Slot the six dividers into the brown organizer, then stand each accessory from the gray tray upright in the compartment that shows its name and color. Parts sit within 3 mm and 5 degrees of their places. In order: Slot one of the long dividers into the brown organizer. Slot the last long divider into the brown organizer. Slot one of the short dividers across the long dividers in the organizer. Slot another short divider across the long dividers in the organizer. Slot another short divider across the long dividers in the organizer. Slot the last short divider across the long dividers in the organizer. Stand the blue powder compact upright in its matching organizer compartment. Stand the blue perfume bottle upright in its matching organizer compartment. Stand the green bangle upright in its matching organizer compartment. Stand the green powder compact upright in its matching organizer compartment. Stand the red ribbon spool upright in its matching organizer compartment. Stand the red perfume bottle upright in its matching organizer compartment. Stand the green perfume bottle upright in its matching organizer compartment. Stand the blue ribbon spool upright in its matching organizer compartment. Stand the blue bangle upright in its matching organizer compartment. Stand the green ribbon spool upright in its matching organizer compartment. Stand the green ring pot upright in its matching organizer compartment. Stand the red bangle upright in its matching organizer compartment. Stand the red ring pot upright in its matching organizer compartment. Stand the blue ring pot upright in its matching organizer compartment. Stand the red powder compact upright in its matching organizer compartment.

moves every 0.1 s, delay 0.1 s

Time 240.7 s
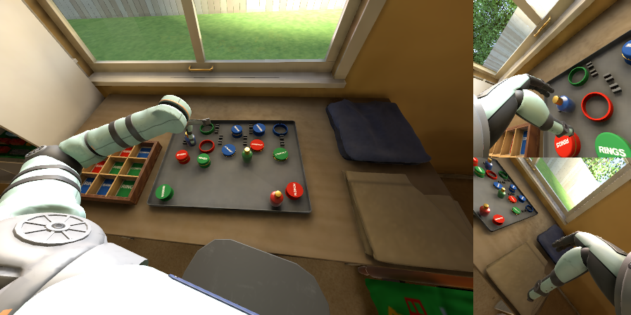C556 R601555253500600499492501600081t513490603i518589604m503590605e597519158 L453613350498600502527502404069t512502605i518420606m504420605e393580299

L552502494499516498500
L550505493499515499500
L541513493499512499500
L529522494500508499500
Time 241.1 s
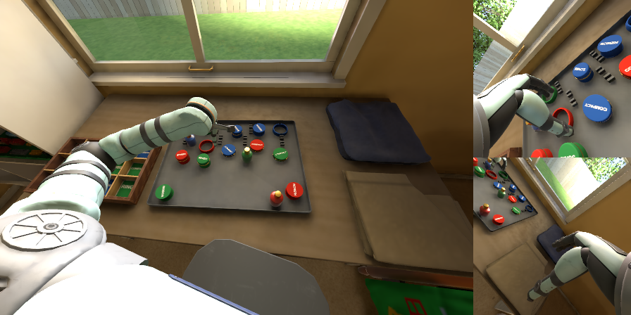C556 R601556253500600499492501600081t513490603i518589604m503590605e596519158 L476615348499600500504500400069t512502605i518420606m504420605e407587306

L515526496500504499500
L504525498
L499515499
L498504499
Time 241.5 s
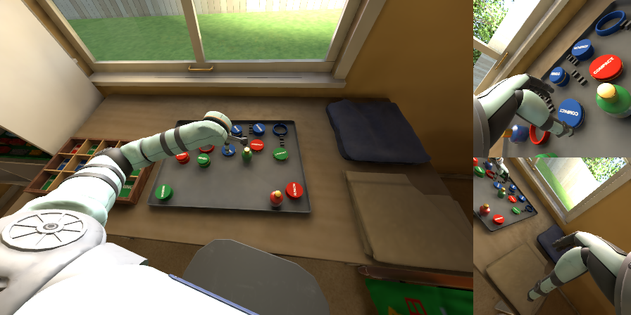C556 R601555253500600499492500600081t513490603i518589604m503590605e596519158 L482626347500600500499500400069t512502605i518420606m504420605e409592304

hold
hold
hold
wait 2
L498499499
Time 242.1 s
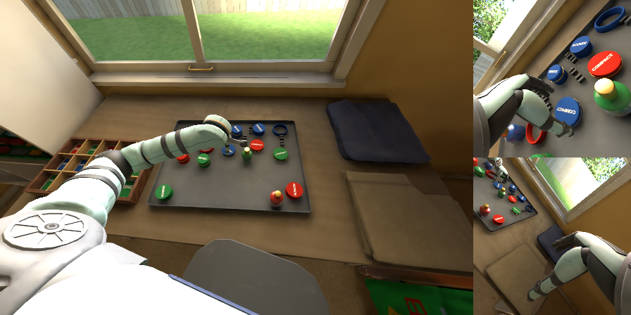C556 R601556253500600499492500600081t513490603i518589604m503590605e596519158 L481627347500600500499500400069t512502605i518420606m504420605e409592303

hold
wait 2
Li500499500m500501500
Lt500502500i499497500m500512498
Lt500505499i497494499m500533484
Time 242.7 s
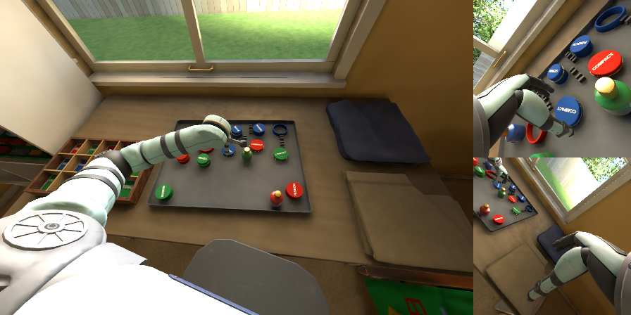C556 R601556253500600499492500600081t513490603i518589604m503590605e596519158 L481627347500600500499500400069t512502605i517419606m504423605e409592303

Lt501507499i496493498m501538469
Lt500507499i496494498m502527464
Lt500504499m501512476
hold
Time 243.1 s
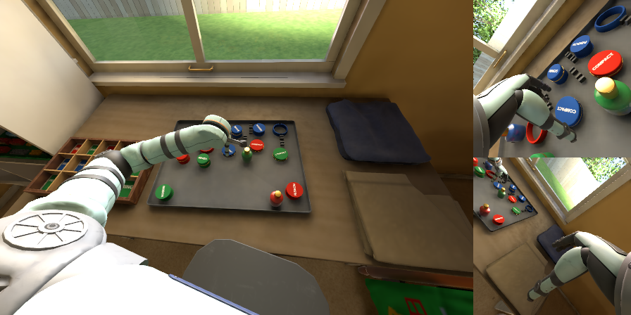C556 R601556253500600499492500600081t513490603i518589604m503590605e596519158 L481627347500600500499500400061t513510603i513411604m505462569e409592303

Lm500502494
hold
hold
Lm500500499
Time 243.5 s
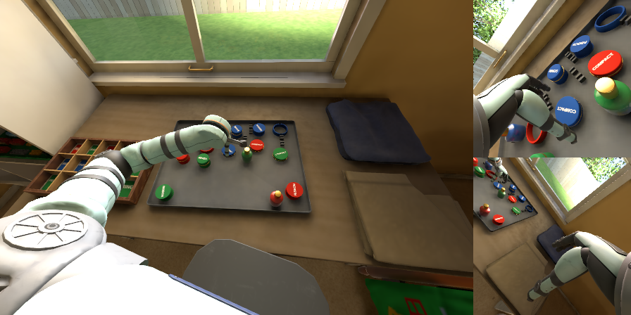C556 R601556253500600499492500600081t513490603i518589604m503590605e596519158 L481627347500600500499500400060t513510603i513411604m505464563e409592303

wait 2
L499506501t500492502i500508502
L499513502t500491503i500510503m500500499
L499515501t500495501i500506501m501500500
L499513500t500498500i500502500
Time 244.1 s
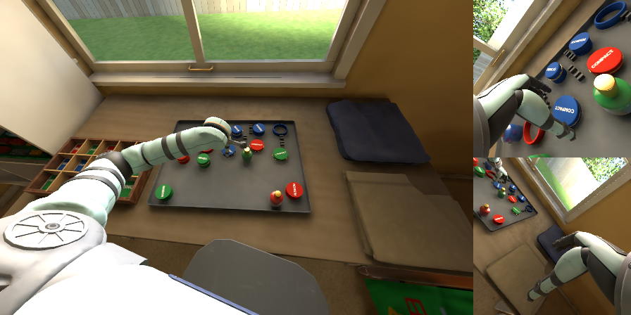C556 R601556253500600499492500600081t513490603i518589604m503590605e596519158 L481631348500600500499500400050t513504605i513418606m505464562e409594302

L499511499t500495501i500505501m500500499
L499508499t500500499i500501500m500499500
L499504499t500499500i500501500
L499501500t500496500i500505500m500500499
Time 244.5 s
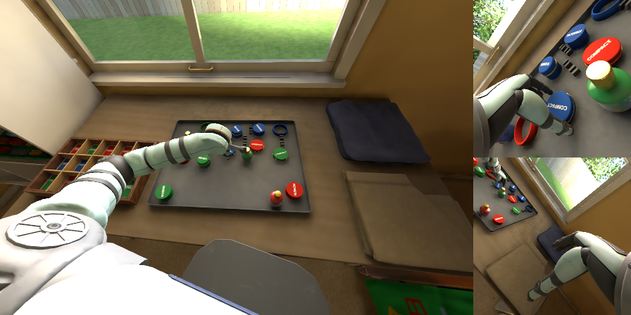C556 R601556253500600500492500600081t513490603i518589604m503590605e597519158 L481636348500600500499500400046t513501605i513422606m505463562e409596301

Lt500500499i500499499m500500501
L500499499t500498500i500501500m500501500
Lt500501499i500498499m500500501
Lt500496500i500503500
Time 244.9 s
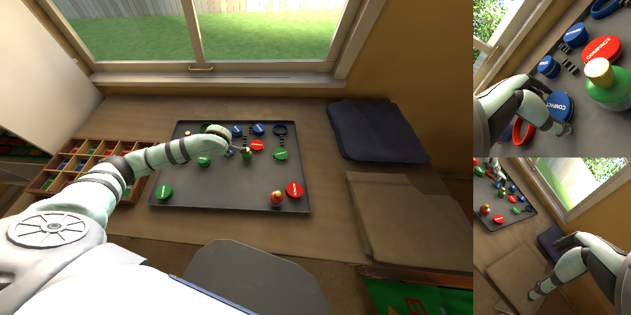C556 R601556253500600499492500600081t513490603i518589604m503590605e596519158 L481636348500600500499500400044t513499605i513423605m505464562e409596301

Li500503500
Lt500495500i500504500
Lt500496500i500504500
Lt500496500i500504500
Lt500499500i500501500
Lt500495500i500506500m500500499
Lt501490500i501511500m500500497
Lt501488500i501512500
Lt501487499i501513499m500500497
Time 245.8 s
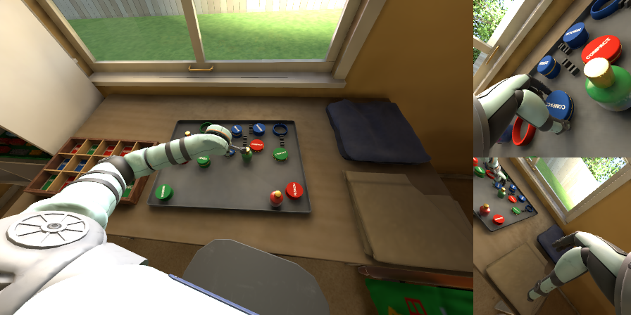C556 R601556253500600499492500600081t513490603i518589604m503590605e596519158 L481636348500600500499500400036t513494605i513428606m505463561e409596301

L499497499m500500497
L499493500
L499483500m500500497
L500471499
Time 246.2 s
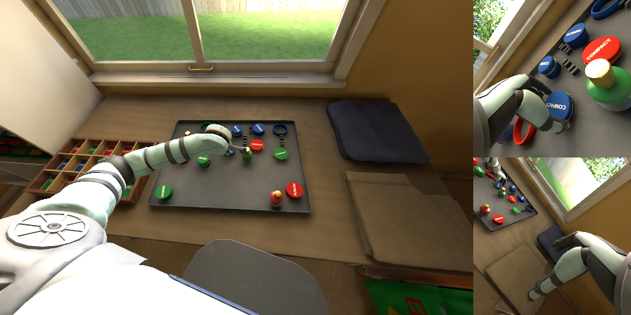C556 R601556253500600499492500600081t513490603i518589604m503590605e597519158 L481634348500600500499500400035t513494604i513429605m505463558e409595301

L500461499
L497456499m500500498
L482462499500499500500
L466472499500497500500
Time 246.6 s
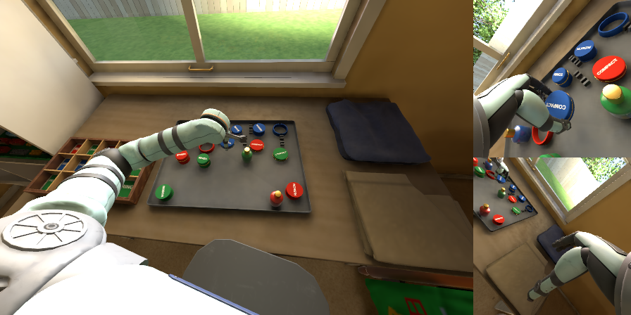C556 R601556253500600499492500600081t513490603i518589604m503590605e596519158 L479618348500600500499500400035t513494604i513429605m505463555e406588304

L455483499500496500500m500499498
L449491498500495501500
L448496498500493501500
L448498498500492500500
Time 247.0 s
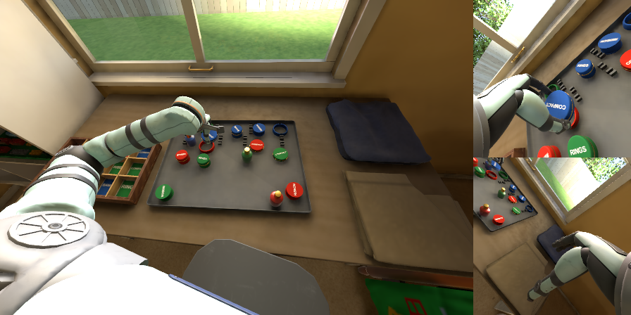C556 R601555253500600500492500600081t513490603i518589604m503590605e597519158 L460612347500600500506500400036t513494604i513429605m505462553e390580296

L448498499500490500500
L449498499500489501500
L449499498500487501500
L448499498500486500500
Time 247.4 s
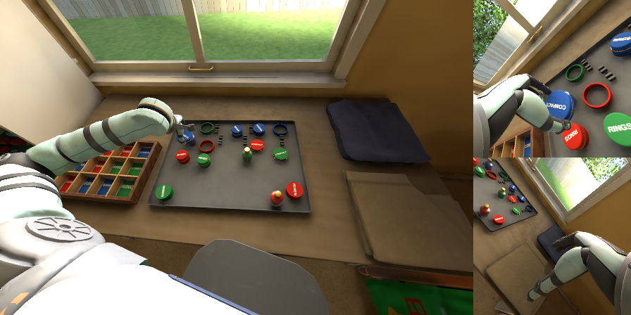C556 R601555253500600500492500600081t513490603i518589604m503590605e597519158 L437612347500600500521500402036t513494604i513429605m505462553e376568284

L448499498500485500500
L448500498500484501500e487477478
L449503498500483501500e490484480
L450506498500483501500e491492480
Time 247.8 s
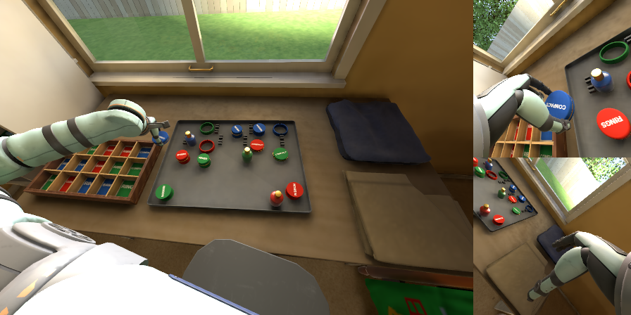C556 R601555253500600499492501600081t513490603i518589604m503590605e597519158 L415612346500600500543500410036t513494604i513429605m505462553e370557273

L454509498500485501500
L459514498500487501500
L471519498500491501500
L483519499500495500500
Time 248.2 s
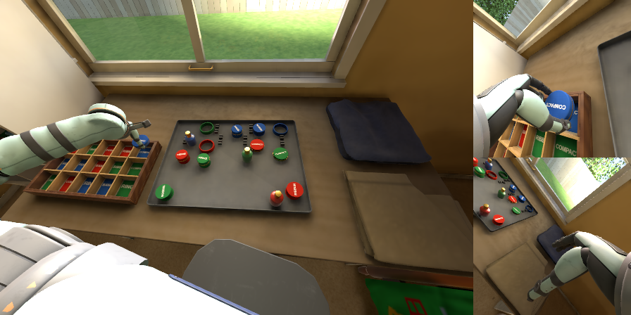C556 R601555253500600500492500600081t513490603i518589604m503590605e597519158 L396618346500600500561500421036t513494604i513429605m505462553e367559267

L493512499
hold
hold
L500498499
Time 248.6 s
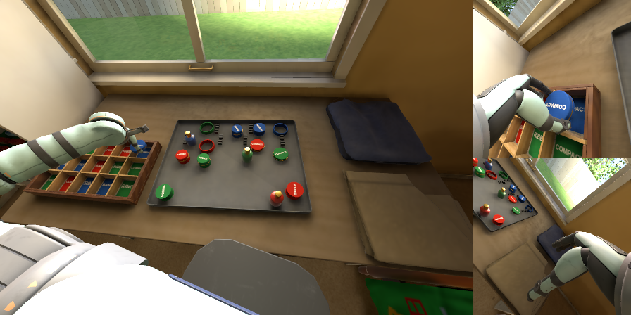C556 R601555253500600499492501600081t513490603i518589604m503590605e597519158 L393623345500600500563500422036t513494604i513429605m505462553e368561266

L500499499500500501500
L502503499499500504500
L503507498499500506500
L503511498499500505500
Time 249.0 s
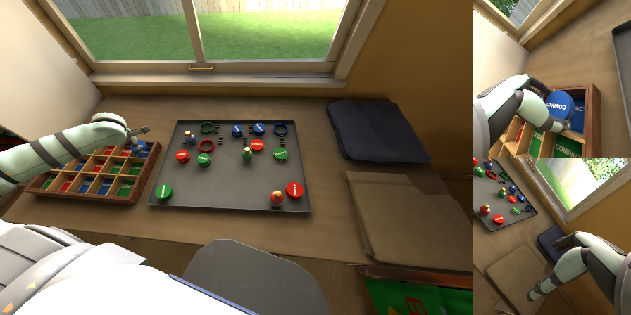C556 R601555253500600500492500600081t513490603i518589604m503590605e597519158 L393624345496600499563502422036t513494604i513429605m505462553e368562268

L501513499
L500513499
L500512499
L500510499
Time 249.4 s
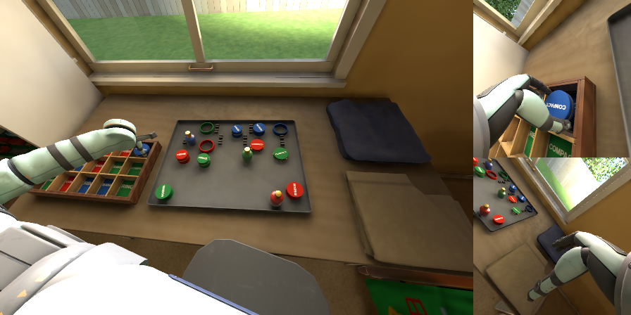C556 R601555253500600499492501600081t513490603i518589604m503590605e597519158 L394629345493600498563503422036t513494604i513429605m505462553e369566269

L500507499
L500504499
Lt500490500i501509500
Lt500497500i500503500
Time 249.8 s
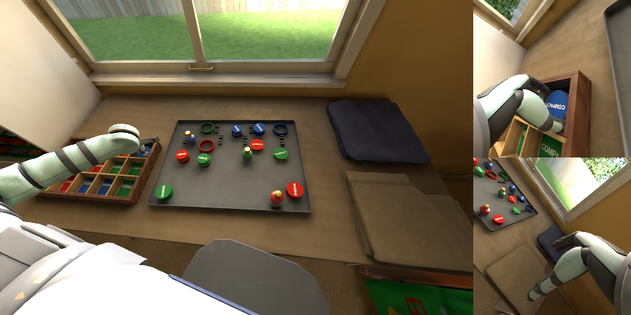C556 R601555253500600499492500600081t513490603i518589604m503590605e597519158 L394634345493600498563503422036t513494604i513429605m505462553e370570268

Lt500501500i500499500
Lt500501500i500499500
Lt500502500i500498500
Lt500502500i500498500
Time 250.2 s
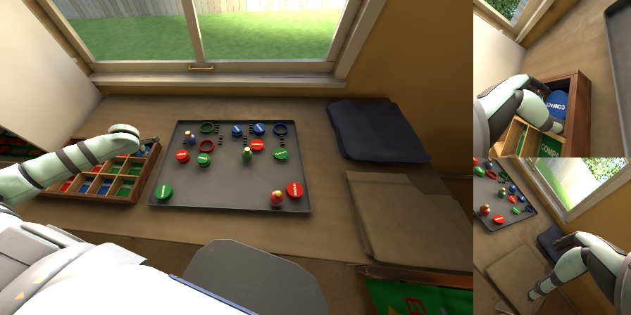C556 R601555253500600499492501600081t513490603i518589604m503590605e597519158 L394634345493600498563503422039t513496604i513427605m505462553e370570268

Lt500505500i500495500m500500501
Lt500503500i500496500m500501505
Lm500502506
Lt500501500m500501506
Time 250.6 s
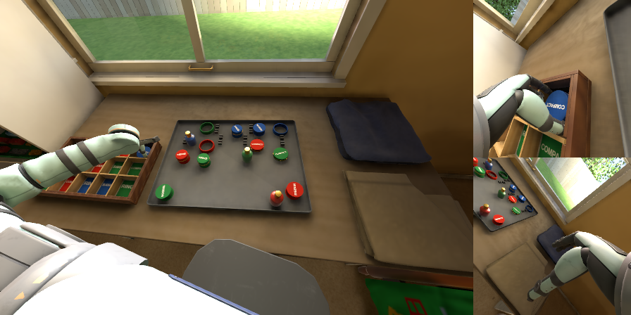C556 R601555253500600499492501600081t513490603i518589604m503590605e597519158 L394634345493600498563503422044t513499604i513422605m505463557e370570268

Lm500500505
hold
hold
Lm500500501
hold
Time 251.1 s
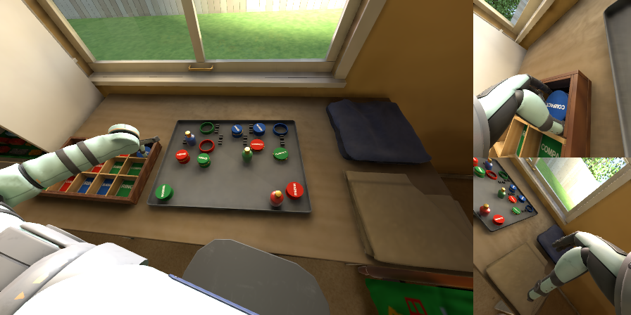C556 R601555253500600499492501600081t513490603i518589604m503590605e597519158 L394634345493600498563503422044t513499605i513422605m505464562e370570268

L501498498t499502500
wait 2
L501499499
hold
L501496499
L500486498t500503499
L501473499
L506464500
